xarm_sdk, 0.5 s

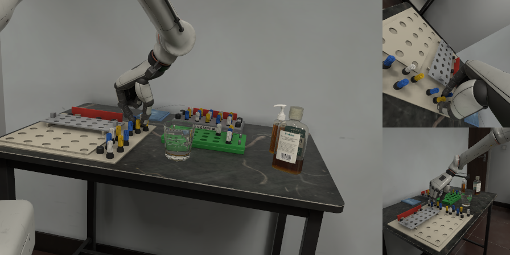R 739 -296 803, 24 -18 -95, 60 80 0, 7, tips 22 46 177, 22 87 179, 9 62 105, -14 57 94, -31 56 85. Base. Camera -288 -203 1078, 93 -24 -27, -22 -97 9
arm.set_servo_cartesian([739.2, -296.5, 802.7, 179.8, 17.4, 143.4])
arm.set_gripper_position(43)
arm.move_thumb(21.7, 46.5, 177.2)
arm.move_index(22.1, 87.3, 178.5)
arm.move_middle(8.8, 61.9, 105.3)
arm.move_ring(-14.1, 56.8, 94.0)
arm.move_little(-30.7, 55.9, 84.7)
base.move(0.0, 0.0, 0.0)

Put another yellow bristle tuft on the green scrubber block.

arm.set_servo_cartesian([739.1, -297.0, 799.5, 179.9, 17.5, 143.4])
arm.set_gripper_position(0)
arm.move_thumb(21.3, 54.7, 175.5)
arm.move_index(22.7, 79.0, 177.0)
arm.move_middle(8.3, 62.1, 104.6)
arm.move_ring(-14.1, 56.8, 93.0)
arm.move_little(-29.7, 55.9, 83.7)
